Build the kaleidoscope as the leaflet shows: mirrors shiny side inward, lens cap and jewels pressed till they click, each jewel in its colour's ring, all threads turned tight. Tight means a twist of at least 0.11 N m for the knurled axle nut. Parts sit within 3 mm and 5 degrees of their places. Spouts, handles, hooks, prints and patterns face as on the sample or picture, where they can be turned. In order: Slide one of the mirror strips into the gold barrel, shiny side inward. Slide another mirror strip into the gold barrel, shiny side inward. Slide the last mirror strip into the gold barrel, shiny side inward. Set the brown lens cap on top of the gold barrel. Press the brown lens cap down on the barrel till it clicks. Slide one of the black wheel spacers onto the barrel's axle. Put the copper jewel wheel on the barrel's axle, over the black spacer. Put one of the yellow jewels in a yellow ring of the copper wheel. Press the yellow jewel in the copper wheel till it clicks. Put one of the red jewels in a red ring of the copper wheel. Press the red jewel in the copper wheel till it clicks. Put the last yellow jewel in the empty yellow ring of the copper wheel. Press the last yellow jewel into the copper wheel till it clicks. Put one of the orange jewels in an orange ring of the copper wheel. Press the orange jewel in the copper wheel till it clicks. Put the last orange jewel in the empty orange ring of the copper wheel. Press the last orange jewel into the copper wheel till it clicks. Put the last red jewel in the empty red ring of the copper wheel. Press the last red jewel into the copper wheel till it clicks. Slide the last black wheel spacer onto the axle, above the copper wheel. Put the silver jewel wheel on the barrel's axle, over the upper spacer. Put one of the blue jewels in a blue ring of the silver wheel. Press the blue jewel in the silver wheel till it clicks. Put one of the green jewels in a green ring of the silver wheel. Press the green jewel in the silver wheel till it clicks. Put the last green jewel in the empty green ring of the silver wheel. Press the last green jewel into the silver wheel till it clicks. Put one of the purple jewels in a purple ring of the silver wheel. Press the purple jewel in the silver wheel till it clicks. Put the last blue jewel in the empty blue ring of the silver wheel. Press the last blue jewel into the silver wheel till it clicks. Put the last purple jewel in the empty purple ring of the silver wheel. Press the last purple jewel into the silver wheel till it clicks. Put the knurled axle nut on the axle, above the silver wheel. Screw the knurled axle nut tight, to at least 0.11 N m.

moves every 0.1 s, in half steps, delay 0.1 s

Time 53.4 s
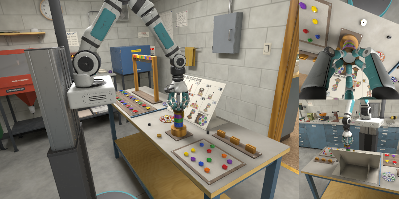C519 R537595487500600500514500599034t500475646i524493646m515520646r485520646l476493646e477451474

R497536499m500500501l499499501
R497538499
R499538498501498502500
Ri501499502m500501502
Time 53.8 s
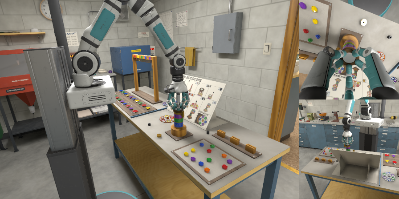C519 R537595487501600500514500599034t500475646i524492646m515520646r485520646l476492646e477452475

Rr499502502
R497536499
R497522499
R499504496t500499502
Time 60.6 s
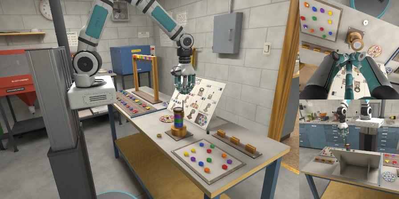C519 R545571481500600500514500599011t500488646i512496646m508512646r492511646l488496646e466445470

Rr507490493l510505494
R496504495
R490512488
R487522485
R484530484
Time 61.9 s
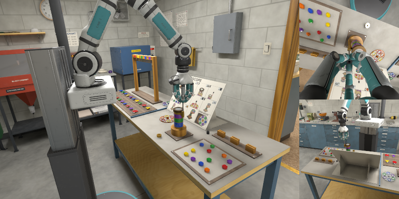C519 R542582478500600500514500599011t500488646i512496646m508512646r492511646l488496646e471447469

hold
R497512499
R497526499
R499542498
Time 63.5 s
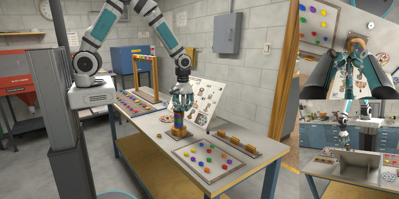C519 R542594478500600500514500599022t500482646i518494646m511516646r489515646l483494646e479452470

R497442499t500499501r500500501
R497422499t500497501i503499501m502502500r499502501l497499500
R496420501t500494501i506498501m504505500r497505501l494498500
R495434510t500494500i507498500m504505500r496505500l494498500
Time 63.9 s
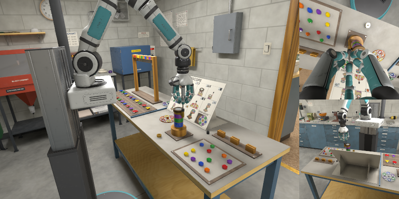C519 R542581478500600500514500599025t500479647i519494647m512516647r488516647l481494647e471448469

R491464532r497504500
R485492557
R477514581i501500500
R473522595
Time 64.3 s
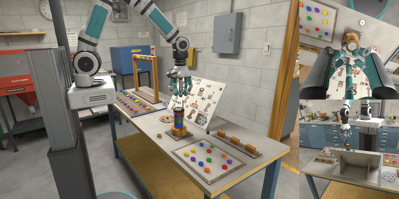C519 R539576489500600500514500599035t500474647i525492646m515521647r485521647l476492647e465445473

R473532599
R472538597
R473546593
R475552588
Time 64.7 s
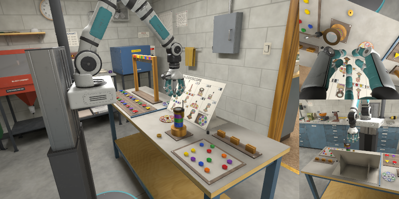C519 R534583508500600499514501599036t500474647i525492646m515521647r485521647l476492647e468447480

R478560583
R479568578
R479574572
R480576567
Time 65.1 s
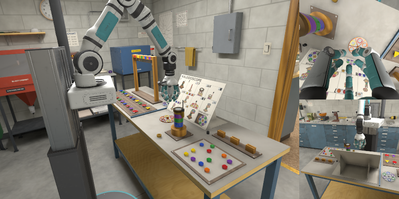C519 R529599529500600499514501599036t500474647i525492646m515521647r485521647l476492647e476456495

R483572558
R485566547
R490552528
R495536510
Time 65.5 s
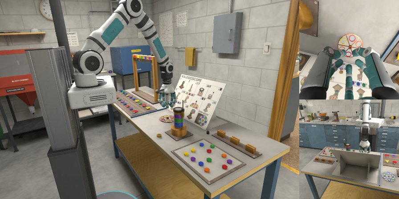C519 R526613539500600500514500599036t500474647i525492646m515521647r485521647l476492647e480464503

R497518499
hold
hold
hold
R499506498t500504500i497501500m498497500r502497500l503501500
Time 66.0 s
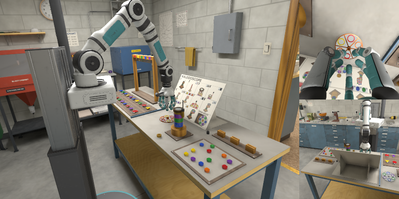C519 R526616539500600500514500599036t500474647i525492646m515521647r485521647l476492647e482468506

R499520496t500502499i498501499m498497499r502497499l503501499
R499542496t500505498i493502497m495493497r505493497l508502497
R499556496500502500500t500501500i498501500m499499500r501499500l502500500
R499558496t500501500i499500500m499499499r501499499l501500499
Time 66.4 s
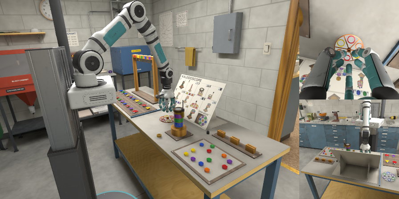C519 R526621539500600500514500599029t500477646i522493645m513518646r487518646l479493646e484471507

R499548496t500503499i496501499m497496498r503496498l504502498
R499534498t500500501i500500501m501501501r499501501l499500501
R499522498t500501500i498501500m499499500r501498500l502501500
R499510498t500499501i502499502m502502502r499502502l497499502
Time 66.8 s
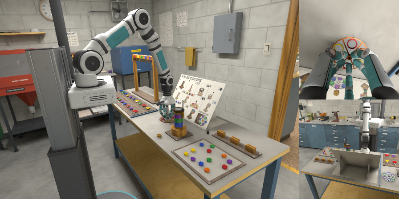C519 R526632539499600500515500599022t500480645i519494645m511515645r489515645l482494645e489479510

R499502498500498500500t500503500i498501501m499499501r501499501l501500501
Rt500504501i497501501m498498501r502498501l502501501
Rt500504500i495502500m498497500r503496500l504501500
Rt500505500i495502500m497496500r503496500l505502500
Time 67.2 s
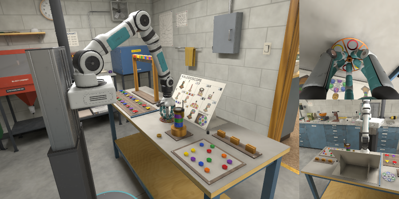C519 R526634539500600500514500599022t500481646i519494647m511516647r489515647l481494647e489480511

Rt500505500i495502500m497496500r503496500l505501500
Rt500505500i495502500m497496500r503496500l504501500
Rt500500499i499500499r503495500l505502500
R499496498t500499499i499500499m500500499r501499499l505502500
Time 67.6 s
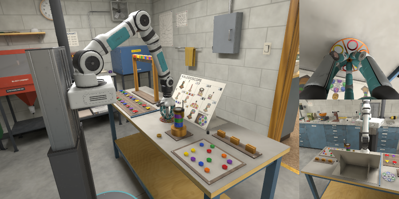C519 R526634539499600500514500599013t500486647i514496648m509512647r492511647l486495647e489480511

R499486498t500504499i495501498m498496498r503497498l502501499
R498470494499496498500t500508497i489503495m495493495r505493495l506502495
R500450485501486497500t500510496i485505493m492489494r507489493l510504493
R500434475502474499500i486505492m493489493l511504493
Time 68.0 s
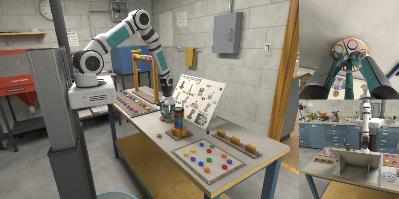C519 R526631539500600500513500599012t500486647i514495648m508512647r493511647l488496647e488478510

R504420461500460500500t500509495i486505492m493488493r508488492l511504493
R505412450498448501500t500510495r509488492
R505408442500442500500i485504491
R506410439501442502500r508489492l510505494
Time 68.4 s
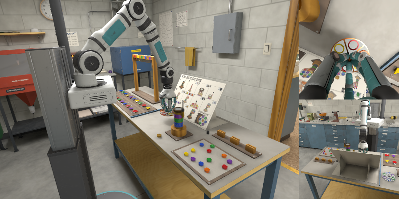C519 R527615532501600500485500599010t500487647i514496648m507511647r493510647l489496646e483465501

R507414437498442501500
R506416433498442501500
R505418429500440500500
R508422426500440500500
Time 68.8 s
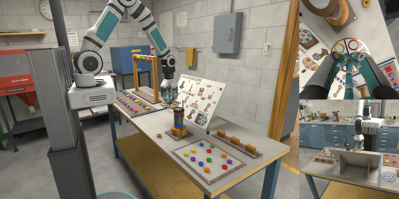C519 R528597518500600500445500583010t500487647i513496648m507511647r493510647l489496646e474453489

R509426424498442501500
R509428422498442501500t500510494m494488492l509506494
R509432422500444500500
R506440427500448500500
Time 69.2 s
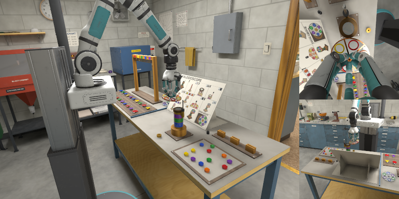C519 R530580502500600500415500552010t500487647i513496648m507511647r493510647l489496646e464445478

R505456444498462501500
R503472463498476501500
R501488483500488500500l508505495
hold
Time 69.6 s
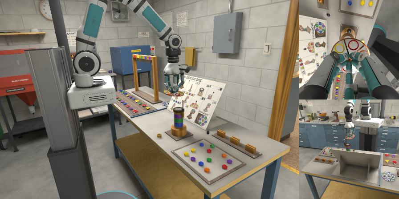C519 R532571490500600500403500524010t500487647i513496648m507511647r493510647l489496646e457441471

hold
hold
R508500487500498500500
R519504473500496500500
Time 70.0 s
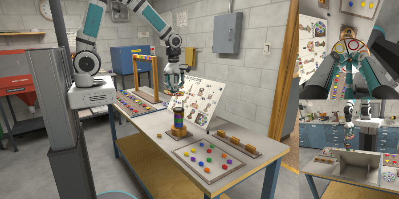C519 R532571490500600500403500523010t500487647i513496648m507511646r493510647l489496646e457441472

R534510456500494500500
R544516446500492500500t500506497i488504493m494491494l510502494
R536522455
R522526470499496498500t500498502i500500501m501502502r500501501l499499502
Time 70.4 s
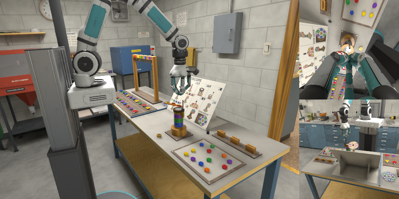C519 R540574481499600500402499519003t500490645i510497646m506508644r494508646l490497645e463444470

R508522485t500501502i497501501m499500502r502498501l502501502
R501516496t500503501i496502500m499498502l503501501
R498514501t500506500i492503501m497496500r504494501l506502500
R497514499t500507499i491503501m495494502r505493501l508503501
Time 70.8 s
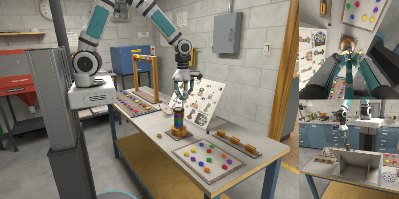C519 R542578478500600500402500517006t500489648i511497649m507509648r493509648l489497648e468446469

R497512499t500505497i491503497m495493498r505493497l509503498
Rt500508496i487504495m494491494r508489495l511503495
Rt500510495i485504493m491490491r509487493l514504492
R497498499t500509495i484505492m492489491r509487493l513504493
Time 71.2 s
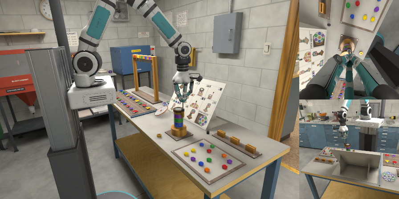C519 R542581478500600500402500518001t500492648i509497651m506507650r496507651l492498650e469447469

Rm493489493
Rt500508496i483506491m493489493r510486491l514504493
Rt500506497i485505492m496493496r509488493l512503494
R497500499r508488493l513504493
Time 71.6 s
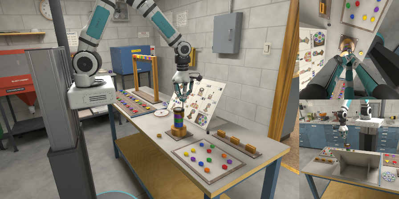C519 R542580478500600500402500517000t500495647i509497651m504505648r495507651l492498650e469446469

R498490501m494492495
R497478503500502500500i484505492
R490470509500504500500m493492494r509488493
R479468519500504500500t500508496i482506491m492491493r510487492l516505491
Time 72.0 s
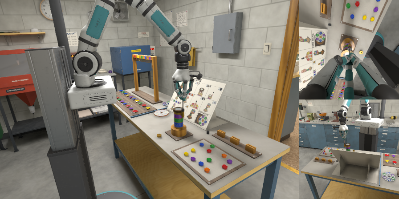C519 R541577479500600500402500519000t500494647i511496652m505505648r495507651l490497651e466445470

R463470537500506500500t500509495i480507490m491490492r511485491l518506490
R454476548500508500500t500510494i479507489m491489491r512484490l519506489
R461482542m490489492
R473488527
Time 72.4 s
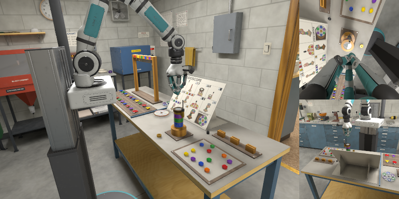C519 R534572487501600499403501523000t500494647i510496652m505505648r495507651l490497651e460442471

R487492512501502502500t500507496i484506492m493492494r509488493l515505492
Rt500504497i488505494m496495496r506491495l510504495
R499498498i488505494r505491495
Ri488505494m496495497
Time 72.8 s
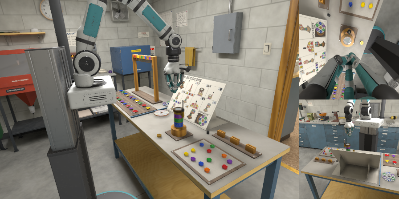C519 R532571490500600499403500524000t500493647i511496652m506505648r495507651l490496651e457441472

Rt500503498i490504495m498496498r503493496l508504496
Rt500481506i513497503m511515505r489512504l485497503
Rt500449507i551485503m535547506r464546505l447485504
Rt500423500i570479497m547565499r453562498l429479497
Rt500442496i563480492r460554494l442482495
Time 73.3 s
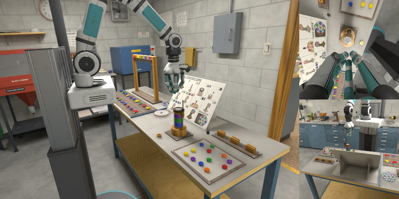C519 R532571490500600499403500524032t500474653i524492655m516519653r487515655l475493655e457441472

Rt500467494i537488490m520529492r476534489l469489492
Rt500485495i514495493m508513494r489517492l485494493
Ri506498496r493511494
Rt500495498i502499498m501503498r495509495
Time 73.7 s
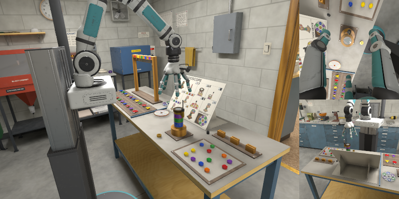C519 R532571490500600499403500524155t500414648i584473648m553570648r450565652l419475650e457441472

hold
R498500501502502499500t500506500i498500500m498499500r499503496l501500500
R497508509502510499500t500510500i494501500m496496500r502499497l506501500
R493518523500522500500t500512500i492503500m494493500r504495497l509502500
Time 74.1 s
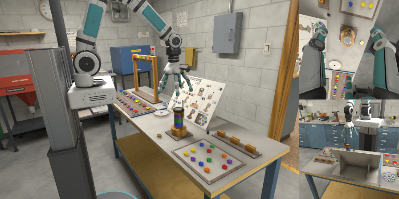C519 R532571490500600500403500524158t500410647i585472647m553572647r448570650l414473647e457441472

R487532546500542500500t500510500i490503500m494492500r504495498l510503500
R485544564500558500500i491503499m494492499r504494498l509503499
R483552573500566500500t500499500i496501500m498497500r502498499l503501499
R483554577500570500500t500498500i498501500m498498500r502498500l502501500
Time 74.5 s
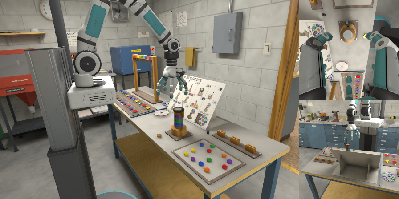C519 R530578500500600500414500551139t500424647i574476647m546563647r454563647l426476647e461443476

R481556578502572499500t500499500r501499500l501500500
R481554578502572499500t500503500
R481552579502572499500i495502501m497496501r503496501l505502501
R481552579502570499500t500506501i489503501m493491501r507491501l511504501
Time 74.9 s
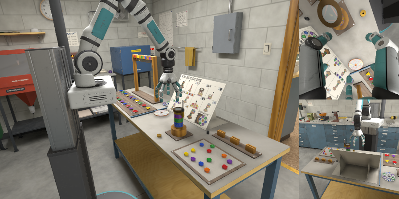C519 R526590517500600500451500587136t500423647i572477647m544561647r456561647l428476647e469449486

R481552579500570500500t500501500i499500500m500499500r501499500l501501500
R483552579500572500500i503499499m502503499r498503499l496499499
R481550579502572499500t500498499i506498499m504505499
R481550579502572499500
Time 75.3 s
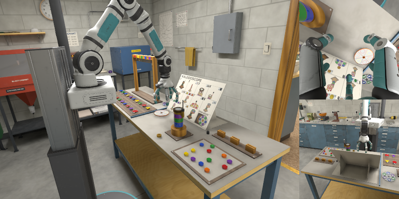C519 R523602535500600499502501600128t500426647i568478647m542558647r458558647l432478647e474457499

R481548579502572499500
R481546579502570499500
R483542573502564499500
R486538561502554499500
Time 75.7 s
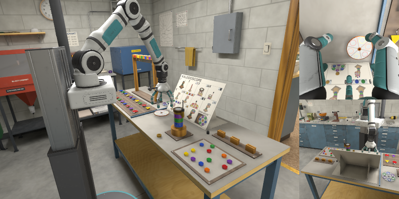C519 R519613553500600499552501585133t500425647i571477647m544561647r456560646l429477647e476467511

R491532537502532499500
R495526512502512499500
hold
R499502498
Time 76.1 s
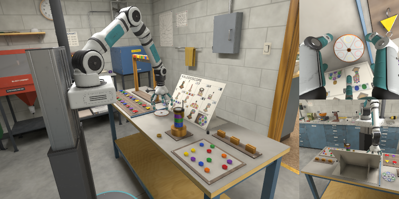C519 R517620562500600500573500569133t500425647i571477647m544561647r456560646l429477647e477474518

R499498498500500500500
hold
hold
R499506496500498500500t500503500i498501500m499498500r501498500l502501500
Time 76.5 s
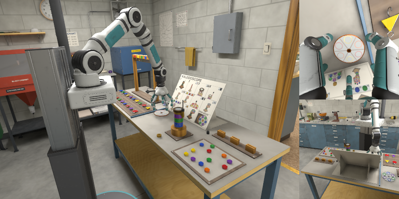C519 R517621562500600500573500568133t500425647i571477647m544561647r456560646l429477647e478475518

R498518494500496500500t500505501i497501501m498497501r502497501l503501501
R496534495500492500500t500508501i492503501m495493501r505492501l509503501
R496546493502492499500t500499500i500500499m499500500r500499500l501500500
R496542495t500501500i496501500m498497500r503497500l504501500
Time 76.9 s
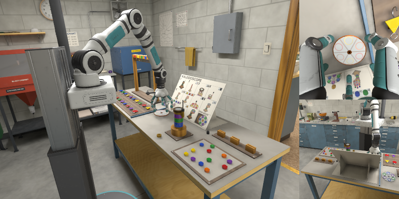C519 R517625561500600499571501571126t500430647i568478647m542558647r458557647l432478647e479477520

R499532496500498500500t500497499i502499499m502502499r498503499l497499499
R499524498
R499516498t500500499i499500500m500500499r500499500l501500500
R497508499t500504500i495502500m497496500r503496500l505501500
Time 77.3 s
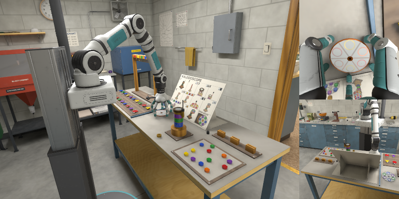C519 R517633561500600500569501572126t500429647i567478647m542557647r458557647l433478647e481483522

R498500501t500507500
R498498501i495502500m497495500r503496500l504502500
R500498500t500503500i495502500m497496500r503496500l505502500
Ri495501500m497496500r503496500
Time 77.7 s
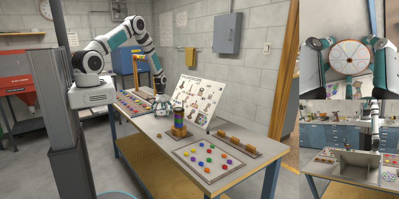C519 R517635561500600500569500572116t500435646i563480647m539554647r461553647l437479647e482484523

Rt500501500i495501500m497496500r503496500l505501500
Rt500503500i499500500m497496500r503496500l501500500
Rt500504500m499500500r501500500
Rt500501500i497501500m498498500r502498500l503501500
Rt500504500i491503500m495493500r505493500l509503500
R497496499t500508500i486505499m492488499r508488499l514505499
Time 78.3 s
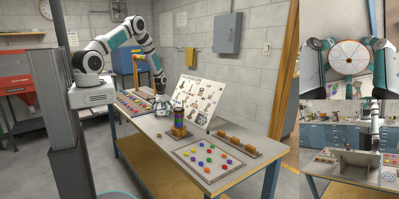C519 R517635562500600500569500572110t500436646i560480647m537551646r463551647l440480647e482484523

R497486499t500509500i486505499m491488499r509488499l514505499
R499474498r508490499
R499468498t500512499i486503499m493490499r507491499l514503499
R499472496r504493499l514502498
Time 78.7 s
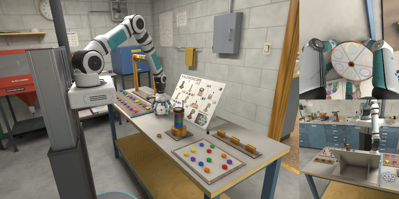C519 R517632562500600500569500572090t500442647i551484646m530541646r470541646l447484646e481482522

R499480496l515502498
R499490498i490501499m497495499
Rr502496500l515501498
Ri490500499
